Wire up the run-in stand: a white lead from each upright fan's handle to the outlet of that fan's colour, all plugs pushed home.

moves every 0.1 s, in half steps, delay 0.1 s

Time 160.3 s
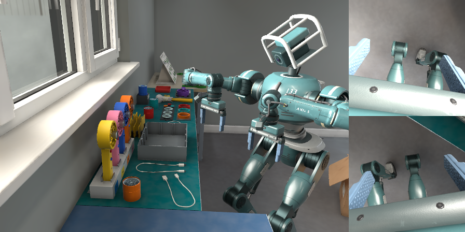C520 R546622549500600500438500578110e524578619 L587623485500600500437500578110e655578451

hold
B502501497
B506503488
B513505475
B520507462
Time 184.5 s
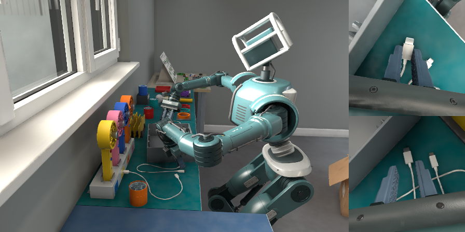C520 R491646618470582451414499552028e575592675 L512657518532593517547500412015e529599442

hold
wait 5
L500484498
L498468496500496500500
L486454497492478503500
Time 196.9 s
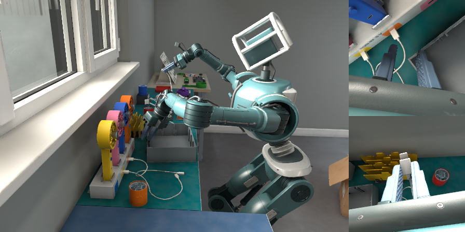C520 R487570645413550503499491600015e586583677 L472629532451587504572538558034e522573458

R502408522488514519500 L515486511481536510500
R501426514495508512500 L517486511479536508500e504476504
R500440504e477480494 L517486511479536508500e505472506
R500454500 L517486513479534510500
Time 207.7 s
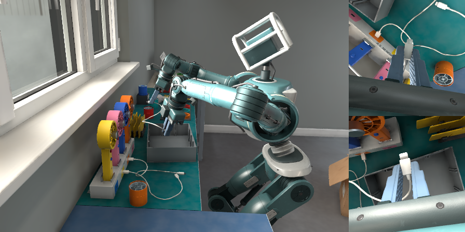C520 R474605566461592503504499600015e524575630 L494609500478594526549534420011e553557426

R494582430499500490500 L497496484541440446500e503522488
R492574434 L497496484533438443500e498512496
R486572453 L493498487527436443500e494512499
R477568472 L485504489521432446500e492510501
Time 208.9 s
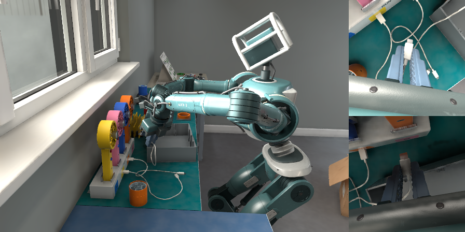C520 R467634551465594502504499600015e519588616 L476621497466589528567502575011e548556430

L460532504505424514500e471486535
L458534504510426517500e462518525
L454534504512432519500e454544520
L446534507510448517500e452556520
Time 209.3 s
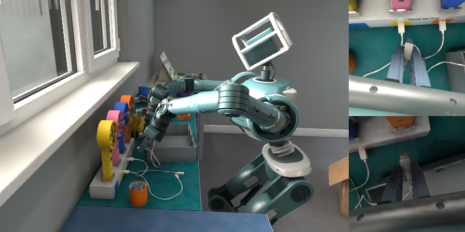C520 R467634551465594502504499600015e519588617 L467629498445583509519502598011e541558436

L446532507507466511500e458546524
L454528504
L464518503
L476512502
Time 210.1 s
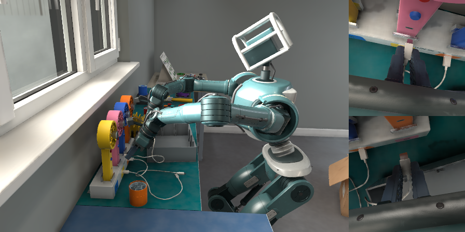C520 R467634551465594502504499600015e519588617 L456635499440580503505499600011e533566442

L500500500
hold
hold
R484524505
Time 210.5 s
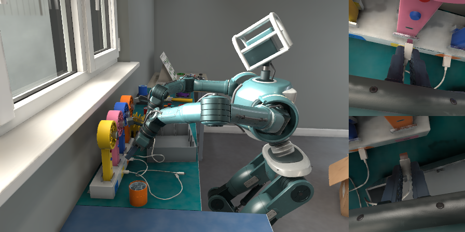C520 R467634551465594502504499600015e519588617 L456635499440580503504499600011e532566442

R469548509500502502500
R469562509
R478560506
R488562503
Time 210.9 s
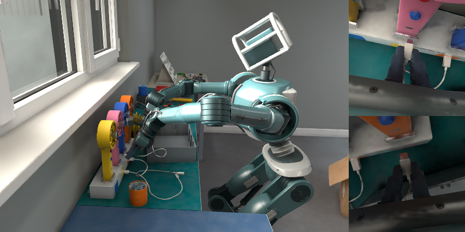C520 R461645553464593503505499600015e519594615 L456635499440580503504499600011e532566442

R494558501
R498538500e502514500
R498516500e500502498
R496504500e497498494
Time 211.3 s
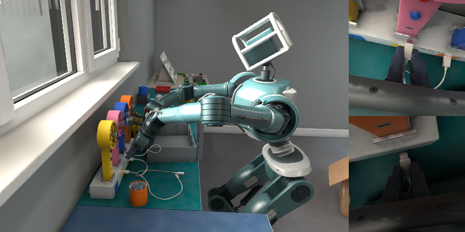C520 R461654553464593503505499600015e519597615 L456635499440580503504499600011e532566442

R492502501
R490500501
R490498501
R488500501
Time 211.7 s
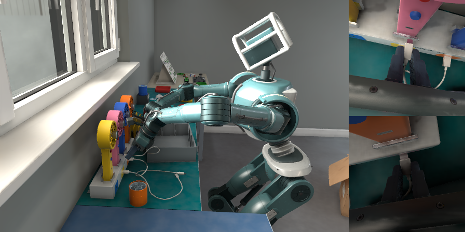C520 R459654553465593503505499600015e519597614 L456635499440580503504499600011e532566442

R482500502
R478500502
R474500502
R470500505
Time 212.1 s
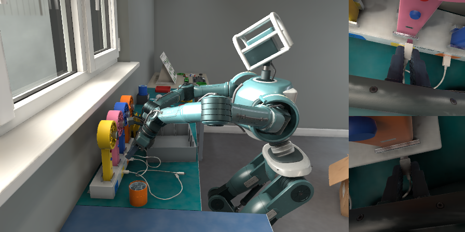C520 R458654553466594503505499600015e519597612 L456635499440580503504499600011e532566442

R468500505
hold
hold
hold
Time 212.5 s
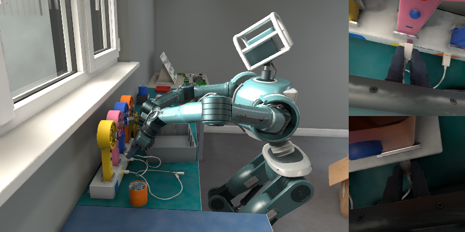C520 R457654553468595503505498600015e518597611 L456635499440580503504499600011e532566442

R478500504
R486500503
R492500503
R498500502
R500500502
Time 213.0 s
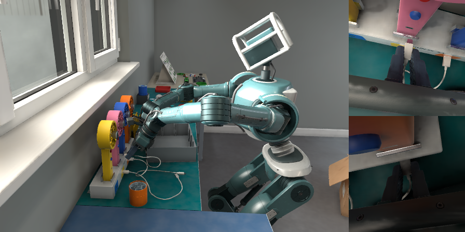C520 R457654553465594503505499600015e518598613 L456635499440580503504499600011e532566442

hold
hold
L492496497500500502500
L481494494
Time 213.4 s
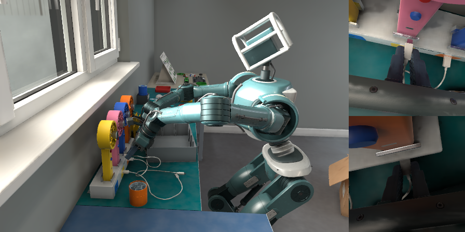C520 R457654553464593502505499600015e519598613 L456635499440580503504499600011e532566442

L481494494500500502500
L488498499
L490500501
L490500501
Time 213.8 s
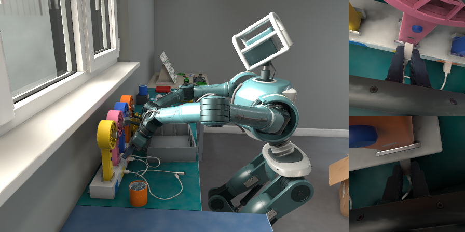C520 R457654553464593502505499600015e519598613 L452634498440580503504499600011e532566442

L488498501
L486498501
L482500500
L478500500
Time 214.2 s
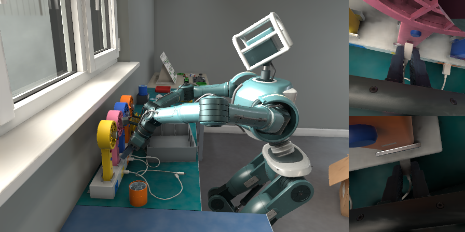C520 R457654553464593502505499600015e519598613 L451634498440580503504499600011e531567443

L474500500
L474498500
hold
hold
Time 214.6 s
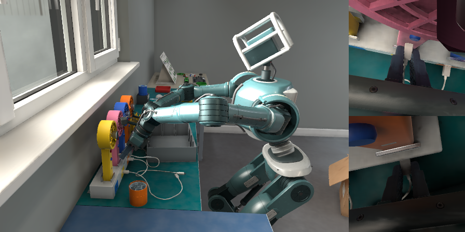C520 R457654553464593502505499600015e519598613 L450634498441581503504499600011e531567444

L482500500
L488500499e500496502
L496500500
L502500500
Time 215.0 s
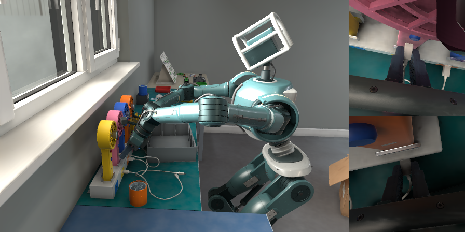C520 R457654553464593502505499600015e519598613 L450634498440580503504499600011e531566444

hold
hold
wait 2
R500500504500502500516 L502498500500500500516
hold
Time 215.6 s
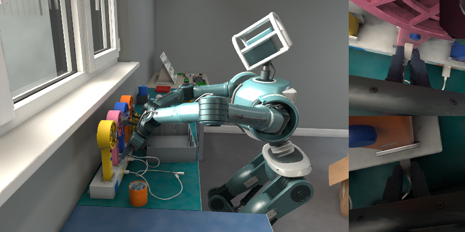C520 R457654553464593502505499600015e519598613 L450635498439579503504499600011e531566443

hold
L502500500
R504490498 L508492499
R512472497 L518478500
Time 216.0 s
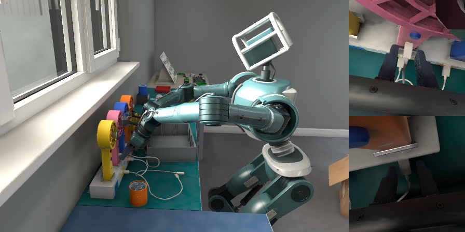C520 R457654553464593503505499600031e519598613 L451634498439579503504499600027e532566443

R520450498502498500500 L532464501496508496500
R526432502502496498500e499462514 L548460500487520491500
R531428511505484493497e502458522 L554470503478534484500
R535440527511462485500e507464534 L551488504472546478500
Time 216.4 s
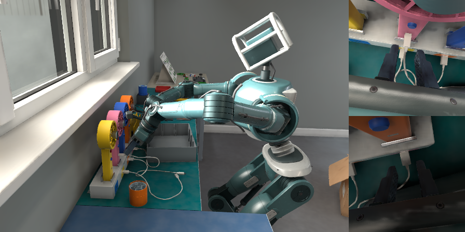C520 R462642553465594503503498600031e519591617 L459627498443582504514505599027e536561440

R534462543514444481500e510474543 L543502506470552477500
R537482553514438479500e514484549 L541508506472554476500e500494504
R539494557512438479500 L541508508476556478500e499496506
R537500559510438479500 L539508507478558478500
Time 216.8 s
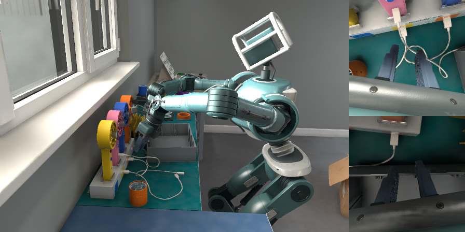C520 R470635563478597500463491592028e522587627 L469627500459591504551519584027e537559440

R537502559506438479500 L539508507480558478500
R539502559504436480500 L541508506484560477500
R539502559502436482500 L541508506486560477500
R539500559500436482500 L541506504488562477500
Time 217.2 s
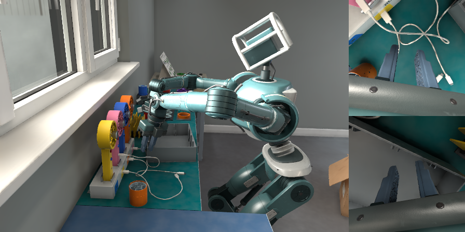C520 R478635575493600497424497565028e527588637 L477629501477597506584517551027e536561440

R537500559498436482500 L541508506492562477500e493506507
R537500559496434482500 L541508506494562476500
R540500561492436483500e528500540 L541506504498562478500
R540500561490436483500 L539506507502562478500
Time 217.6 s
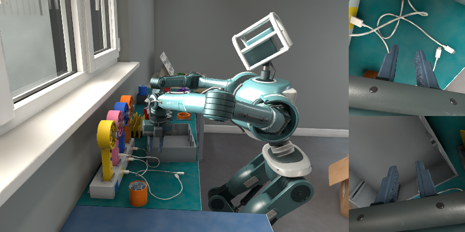C520 R486635588508600495403509523028e533589646 L486630503496600506600503507027e534563441

R539500559489436485500 L537508505504562480500
R539500557487436485500 L535510505506560479500e490516505
R539500559485438485500 L533514505510560479500e489518507
R537498559480438484500 L531518505512560479500e485524509
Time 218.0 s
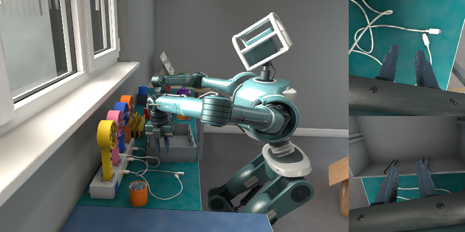C520 R495635601523597493405520476028e539590654 L494632504515599507592489463027e532567442

R537500559478438484500 L526522504514562479500e483528512
R537500559477438486500e531492527 L522524502516560478500
R537502557475440486500e528486526 L520528502518558478500
R535510551473442486500e526486522 L518530502522558478500
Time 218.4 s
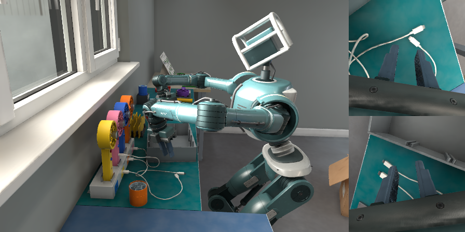C520 R503635613537592490428522434028e545589660 L499637505534594507565482426027e528573445

R528526544471442487500e517504513 L518530500526558478500
R523540534467442487500e508518505 L516528501528556479500
R518548524469450489500e498524498 L514528503526548482500
R514542517475460492500 L512522501523538484500
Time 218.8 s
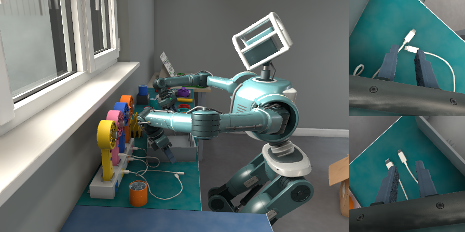C520 R509641622551585488464509407028e548592661 L503643505551586506526492404027e525581448

R507528509484474495500 L508514499517524490500
R502512504
L500502500502502500500
R500500500500500500500
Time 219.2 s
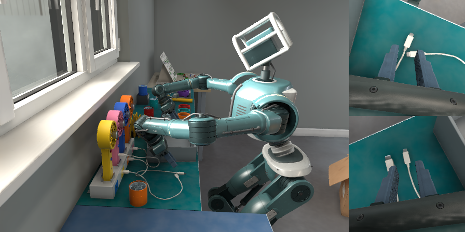C520 R511646624556582488479500402028e547594661 L504646505557582507511500401027e525584449

hold
hold
L508510499498500500496
L516522499498502500500
L524534498
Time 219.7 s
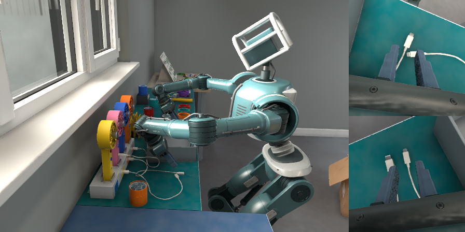C520 R510646624556582488479500402028e547594661 L505647505557582506511500401023e525585448

L528538498500502500500
L522532500
L514522501
L508514501
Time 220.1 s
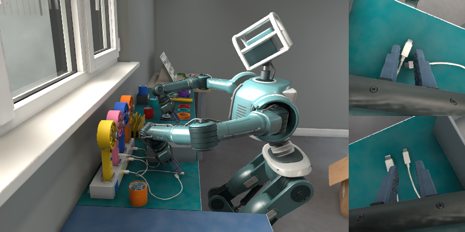C520 R510646624556582488479500402028e547594661 L510654505557582505510499400023e526589446

L508508499
L504504500
hold
hold
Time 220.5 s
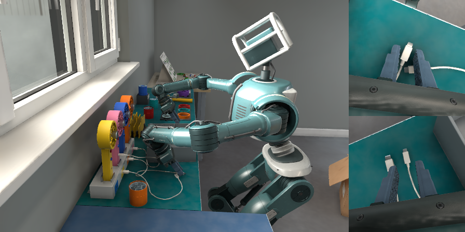C520 R510646624556582488479500402028e547594661 L511656505557582505510499400023e526589446

hold
L500500500500502500477
hold
L500502500500500500500
hold
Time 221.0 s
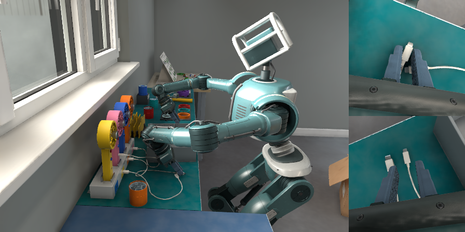C520 R510646624556582488479500402028e547594661 L511656505557582505509499400011e526589446

hold
hold
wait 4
L500486500500498502500
Re500502500 L498470502496494502500e502476496
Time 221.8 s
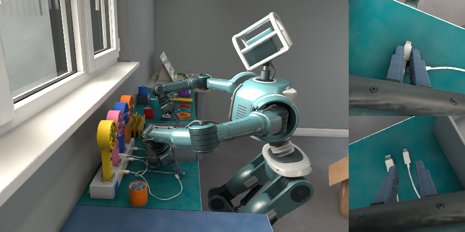C520 R510646624556582488479500402028e547594661 L511655505557582505510500400011e526589446

L492454505485476509500e504456496
L489448509474456518500
L485446509470446523500
L485446511472444523500
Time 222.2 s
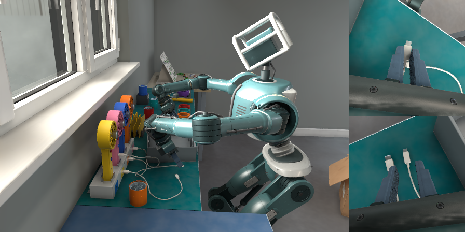C520 R510646624556582488479500402028e547594661 L509645506545589505537487408011e528579444

L483452516476442520500
L479458518478440520500e508452503
L474466522480438522500
L470474527482438522500
